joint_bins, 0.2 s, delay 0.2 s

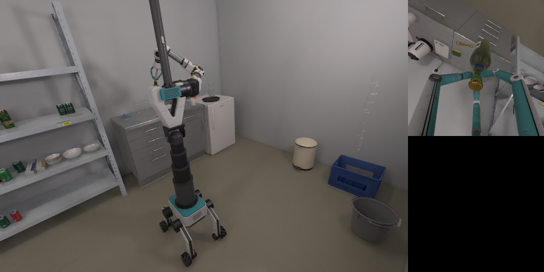R joints 100 46 -56 100 -110 104 135, 619 -200 1337, 64 0 -77, 0 100 0, 22, tips 0 -14 199, 16 10 198, -16 11 200. Torso joints 415. Base. Camera -1086 510 1518, 74 -52 -41, -61 -79 -10

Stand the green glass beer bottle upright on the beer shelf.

128 128 128 128 128 128 128 27 128 128 128 128 128 128 128 128 128 128 141 179 129
